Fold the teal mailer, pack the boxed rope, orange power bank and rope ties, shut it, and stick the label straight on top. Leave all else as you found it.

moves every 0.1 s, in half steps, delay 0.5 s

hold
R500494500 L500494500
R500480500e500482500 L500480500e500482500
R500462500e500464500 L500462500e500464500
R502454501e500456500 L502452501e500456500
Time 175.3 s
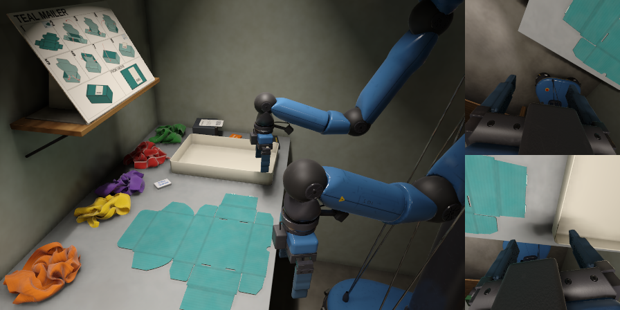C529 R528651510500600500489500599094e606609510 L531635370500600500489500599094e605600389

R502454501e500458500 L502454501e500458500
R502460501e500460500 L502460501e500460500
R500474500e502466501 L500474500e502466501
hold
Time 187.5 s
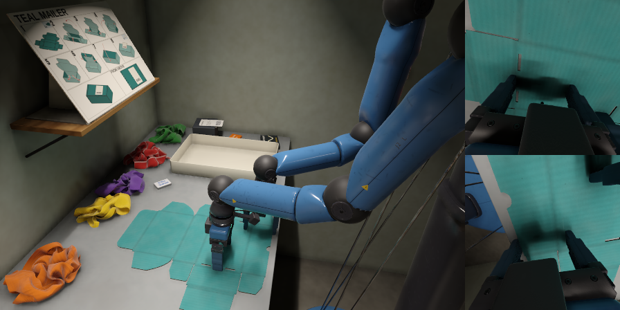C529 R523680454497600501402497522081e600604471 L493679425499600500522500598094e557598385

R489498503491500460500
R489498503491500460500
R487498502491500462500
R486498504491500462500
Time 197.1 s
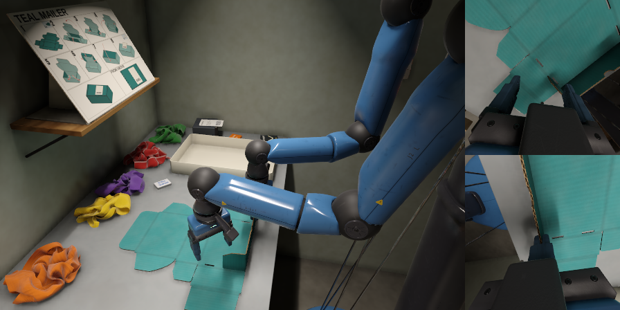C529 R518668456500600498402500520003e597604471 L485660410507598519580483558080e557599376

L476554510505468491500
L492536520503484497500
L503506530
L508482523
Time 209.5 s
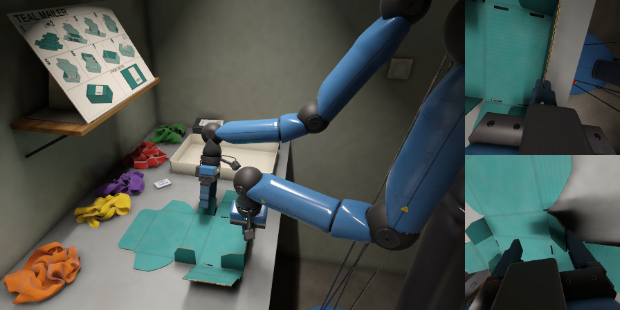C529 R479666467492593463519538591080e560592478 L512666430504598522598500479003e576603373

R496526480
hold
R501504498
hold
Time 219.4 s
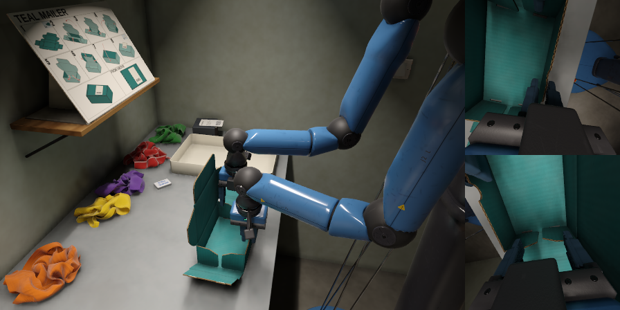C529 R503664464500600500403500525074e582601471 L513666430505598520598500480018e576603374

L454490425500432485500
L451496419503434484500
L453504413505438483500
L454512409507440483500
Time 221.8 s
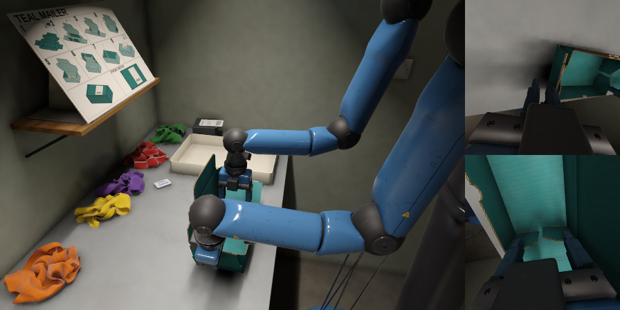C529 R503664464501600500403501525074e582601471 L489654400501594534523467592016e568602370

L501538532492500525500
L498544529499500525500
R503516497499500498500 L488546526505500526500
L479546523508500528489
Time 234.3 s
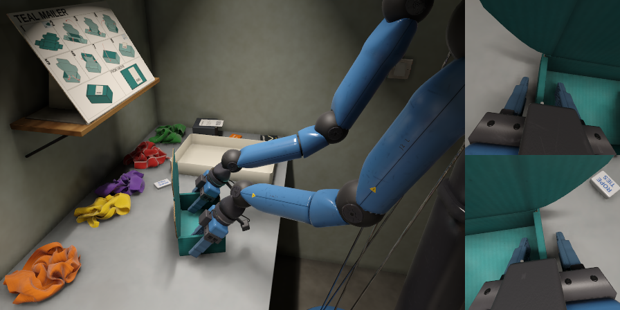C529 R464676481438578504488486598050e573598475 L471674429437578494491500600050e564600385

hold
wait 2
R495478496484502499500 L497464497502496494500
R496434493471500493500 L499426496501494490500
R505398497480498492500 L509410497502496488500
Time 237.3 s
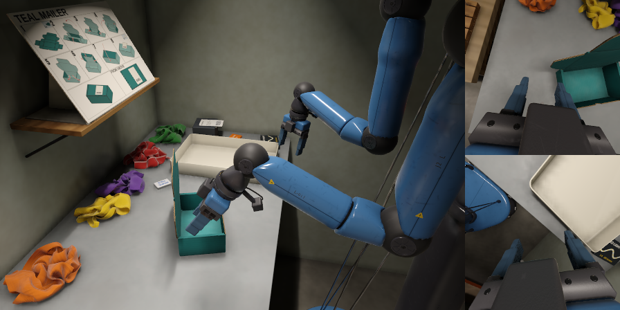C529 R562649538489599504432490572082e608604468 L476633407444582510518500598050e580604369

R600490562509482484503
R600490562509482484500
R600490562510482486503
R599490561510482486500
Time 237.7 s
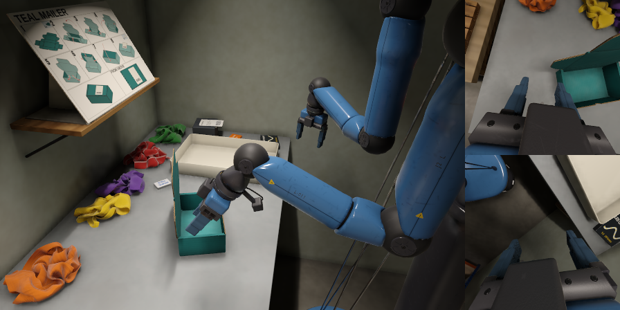C529 R583647551499599510422492562088e606604470 L477633406444582510518500598050e580604369

R594492555508484486500
R559494534505490489500
R521496513
hold
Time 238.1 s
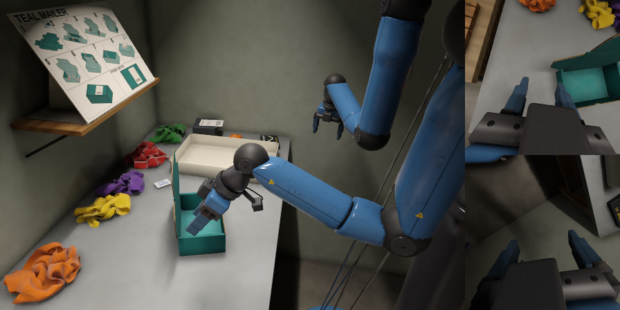C529 R605645565507598518413497550094e605604476 L477633406444582510518500598050e580604369

hold
hold
hold
L502498501
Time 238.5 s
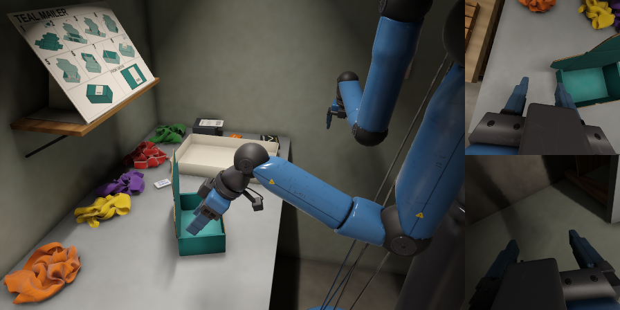C529 R618644573512597523410501543094e606604481 L477633407444582510518500598050e580604369

L504496499
hold
L502498499
hold
hold
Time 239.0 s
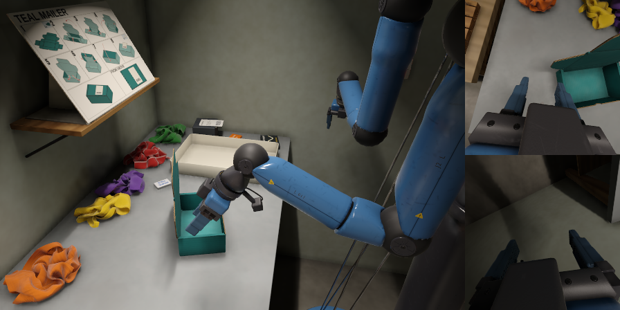C529 R618644573512597523410501543094e606604481 L477633406444582510518500598050e580604369

hold
B500496505
B500488515
B499479528
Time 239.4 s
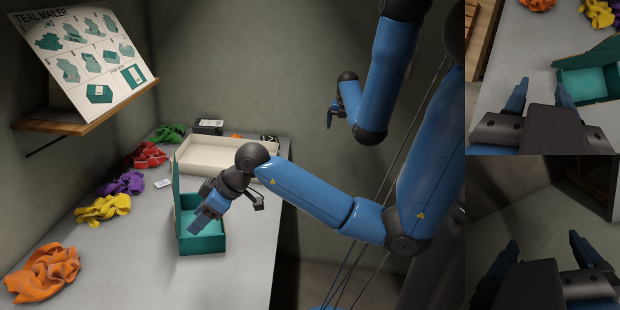C529 R618644573512597523410501543094e606604481 L477632406444582510518500598050e581604369

B499470539
B499463547
B499458554
B499455559
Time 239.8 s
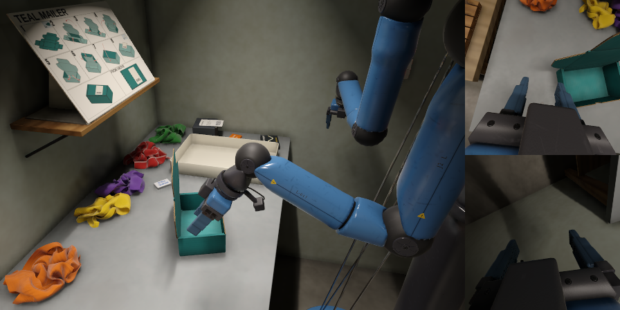C529 R615644574512597523409501541094e605604483 L478632405444582509516500599050e582604370

B500453562
B500454561
B500456559
B500460554
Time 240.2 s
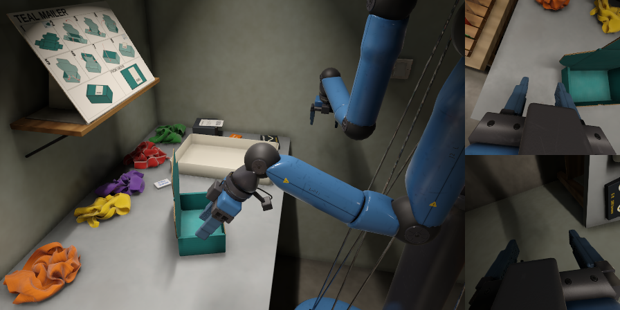C529 R596644589508597524404501528094e599604496 L484632402443582501502500600050e592604381

B500465547
B499471537
B499479527
B499489516
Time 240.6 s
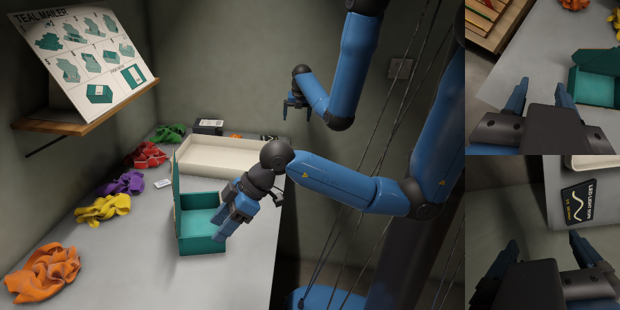C529 R567644602504597525400501510094e587604512 L492632398444582490484500599050e602604398

hold
hold
hold
hold
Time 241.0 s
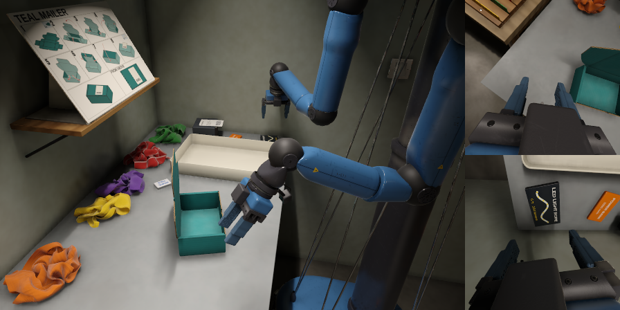C529 R547645609501597526400501498094e578604521 L497632397445582484472500596050e607604410

hold
hold
R499504502 L499502502 B500500500
R501512498e500514500 L501514498e500514500
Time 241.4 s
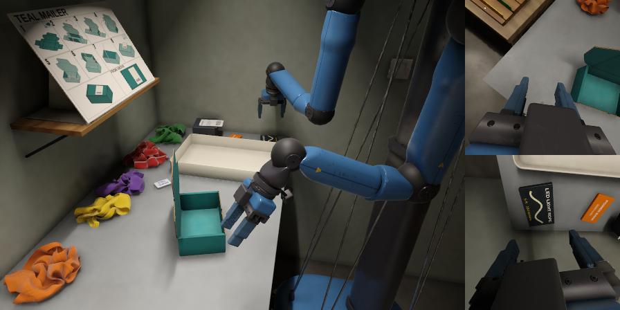C529 R546644607500597526400501497094e578604521 L498632395445582483471500596050e607604410

R501528496e500532500 L501530496e500532500
R501542498e500542500 L501544498e500542500
R500550500e501542498 L500550500e502542501
R499550502e501540498 L499548502e502540501
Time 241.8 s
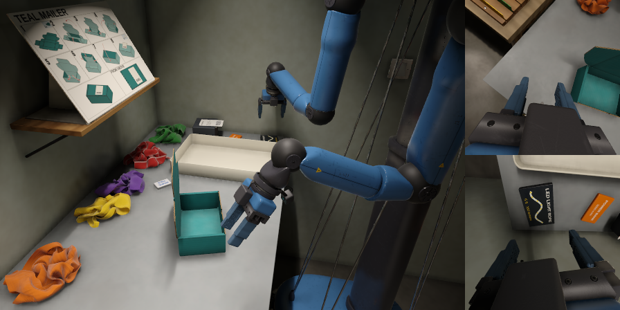C529 R546645608500597526400501497094e578604521 L498632396445582483471500596050e607604410

R499542502e500540500 L499540502e500540500
R499532502e499540502 L502532501e498540499
R500520500e499536504 L502522499e498536499
hold
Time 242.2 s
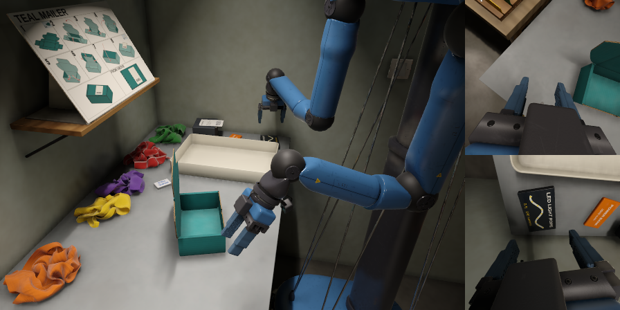C529 R546653607500597526400501497094e578612521 L498641395445582483471500596050e608612410

hold
hold
hold
hold
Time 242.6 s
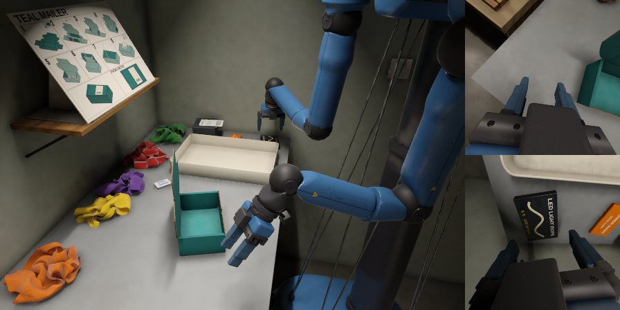C529 R546661608500597526400501497094e578620521 L498649395445582483471500596050e607621410

R504528501500504500500
R508556502500506500500
R508562502500506500500
R505556504
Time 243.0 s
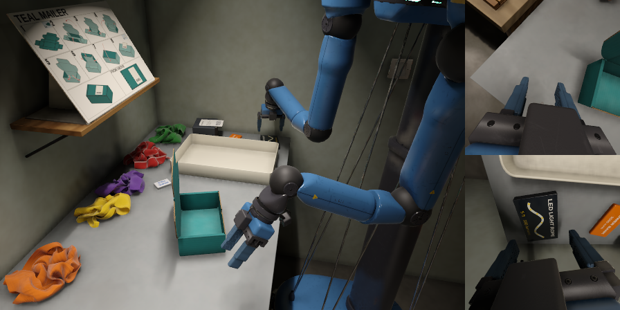C529 R546661608500597526400501497094e578621521 L498649395445582483471500596050e607621410

R501546502500502500500
R500534500
R500518500
hold
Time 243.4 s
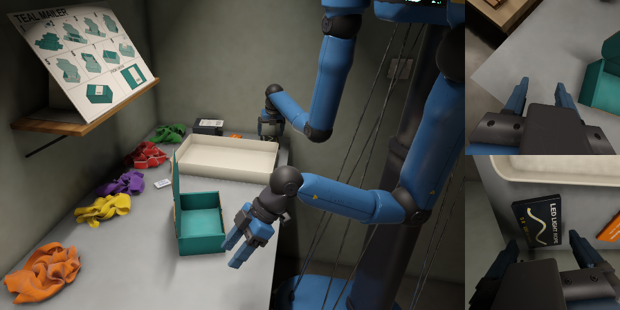C529 R547671608501597525400501500094e578621520 L498649395445582483471500596050e607621410

L500500500
R500498500502500501497
hold
R500500500
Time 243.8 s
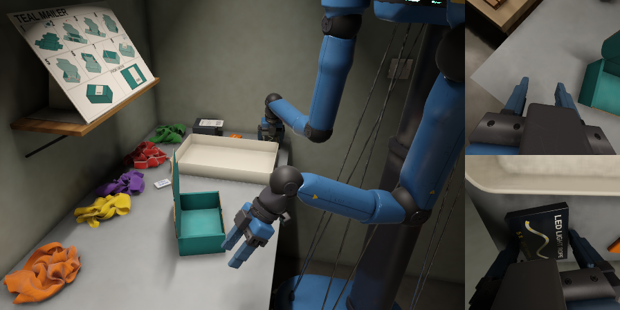C529 R547679608502597525400501501094e578621520 L498649395445582483471500596050e607621410

R500500500500500500497
R500500500498500499497
R500500500498500499497
R500500500499500502497
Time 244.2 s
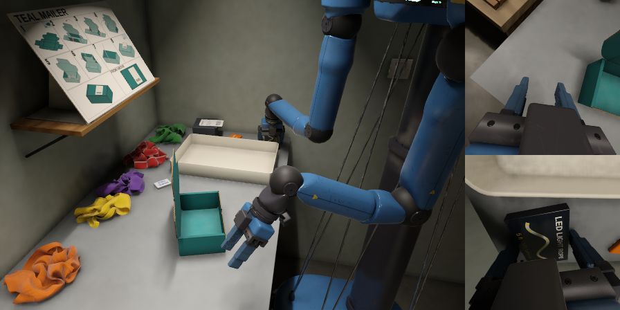C529 R547678609501596526400501501092e578621520 L498649395445582483471500596050e607621410

R500500500500500500497
R500500500500500500500
R500500500500500500497
hold
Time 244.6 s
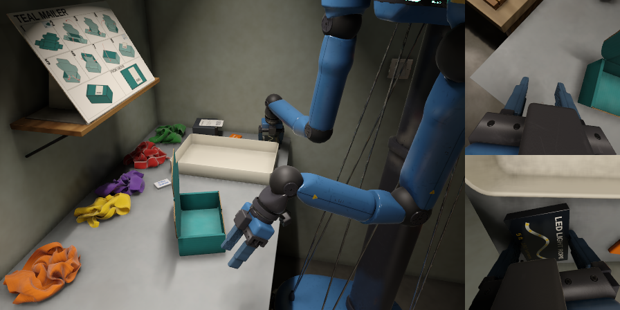C529 R547679609502597525400501501086e578621520 L498649395445582483471500596050e607621410

R502500501500500500497
hold
hold
R500500500500500500497
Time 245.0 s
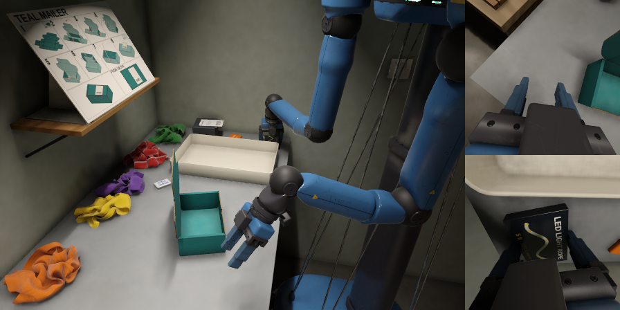C529 R547679608501597525400501501084e578621520 L498649395445582483471500596050e607621410

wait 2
R498450499
R492400498498500506500
R477386487495500517500
R461398469492500527500
R446432442493500523500
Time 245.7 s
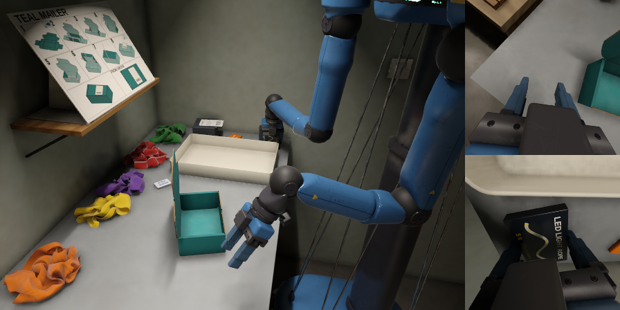C529 R547679609501597525400501501084e578621520 L498649395445582483471500596050e607621410

R437466416497498511500
R435486403498498506500
R436494399499498504500
R437496397499496502500
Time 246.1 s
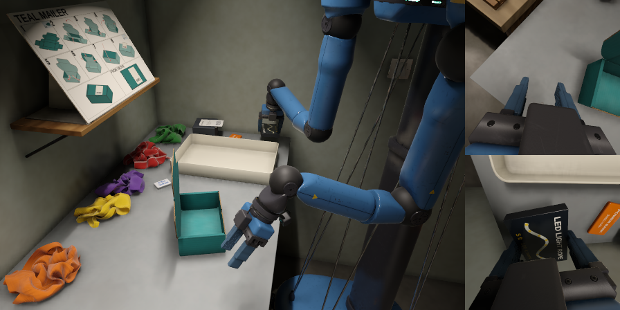C529 R542657605490597522401489501084e578621521 L498649395445582483471500596050e607621410

R438496400
R438498400499498502500
R436498399499498502500
R436496399499498502500
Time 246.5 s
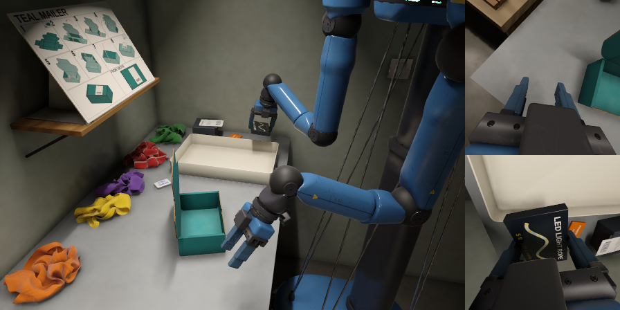C529 R528652585484596521401484500084e582621512 L498649395445582483471500596050e607621410

R437496397499498502500
R436496399499498502500
R436496399498496501500
R436496399
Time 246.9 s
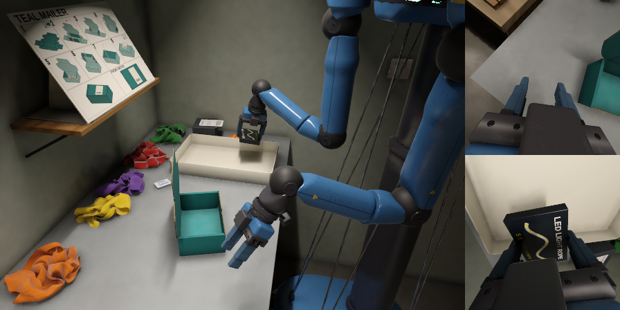C529 R515652564483596521401483499084e588621509 L498649395445582483471500596050e607621410

R436498399499498502500
R437498397499498502500
R437496397
R437496397499498502500
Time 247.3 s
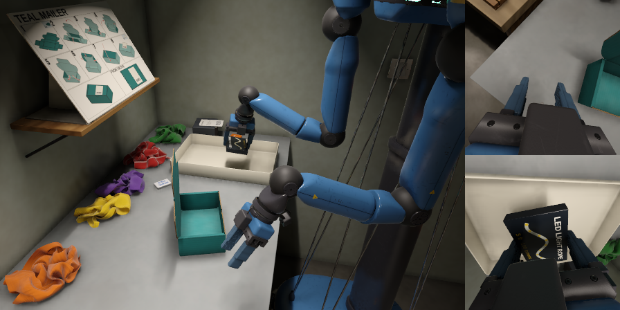C529 R501651541482596521402483497084e585621513 L498649395445582483471500596050e607621410

R439496398499496502500
R451500393499496498500
R463504388499496496500
R478508387502496494500
